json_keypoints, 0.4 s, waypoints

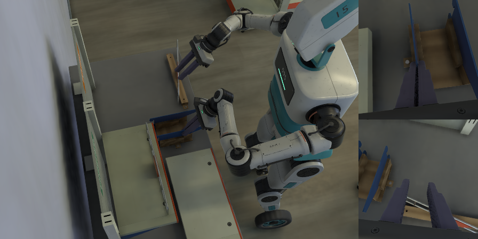R 496 -216 999, 63 15 -76, 21 -98 -2, 34. L 493 1 869, 56 7 -82, 14 -99 1, 2. Base. Camera 637 831 2341, -7 -52 -85, -99 10 2
{"right": {"points": [420.1, -233.3, 1089.7, 490.4, -189.3, 998.9, 501.7, -242.0, 998.1]}, "left": {"points": [425.2, -7.3, 967.8, 494.5, -9.9, 869.2, 491.3, 12.4, 868.9]}, "base": [0.0, 0.0, 0.000]}

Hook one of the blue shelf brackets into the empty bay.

{"right": {"points": [419.3, -233.1, 1090.2, 489.7, -189.1, 999.5, 501.0, -241.8, 998.7]}, "left": {"points": [436.3, -6.9, 1023.7, 505.9, -8.4, 925.5, 503.1, 11.4, 925.2]}, "base": [-0.6, 0.1, 0.000]}
